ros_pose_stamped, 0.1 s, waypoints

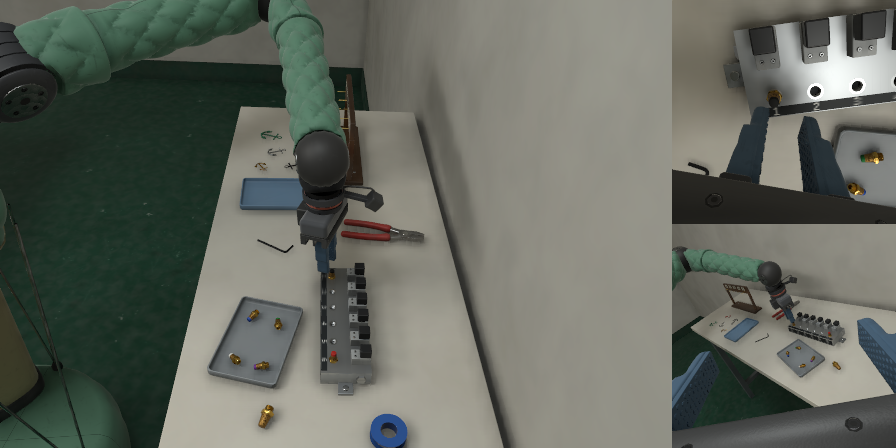R 648 -91 1227, -5 98 -19, 100 3 -9, 110. L 570 526 877, 7 3 -100, 42 -91 0, 25. Camera 1085 -32 1563, -52 58 -62, 72 69 5
right_pose: {position: {x: 0.6479, y: -0.0914, z: 1.2271}, orientation: {x: -0.556, y: -0.534, z: -0.417, w: 0.481}}
right_gripper: {position: 0.1100}
left_pose: {position: {x: 0.5699, y: 0.5259, z: 0.8775}, orientation: {x: -0.976, y: -0.213, z: -0.039, w: 0.008}}
left_gripper: {position: 0.0248}

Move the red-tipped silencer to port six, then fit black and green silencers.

right_pose: {position: {x: 0.6484, y: -0.0916, z: 1.2268}, orientation: {x: -0.555, y: -0.534, z: -0.418, w: 0.481}}
left_pose: {position: {x: 0.5675, y: 0.5118, z: 0.8873}, orientation: {x: -0.855, y: -0.510, z: -0.082, w: 0.049}}
